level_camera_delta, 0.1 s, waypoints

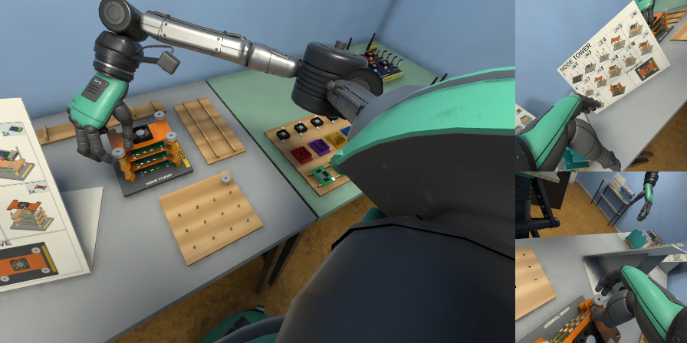R -235 364 326, -1 100 -2, -51 -2 -86, 27, tips 15 26 125, 24 68 125, 6 68 125, -10 41 65, -21 39 59. L -495 271 -116, 0 100 0, 30 0 -96, 96, tips 15 12 123, 21 -106 124, 4 -106 125, -13 -107 122, -28 -104 102. Base. Head -46 46. Camera 484, 7 78 63, 100 -9 0

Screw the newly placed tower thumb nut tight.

R499500500500502500499t500500500i500500500m500499500r500500500l501499499 L500500501500500501500 B500500500 E501500
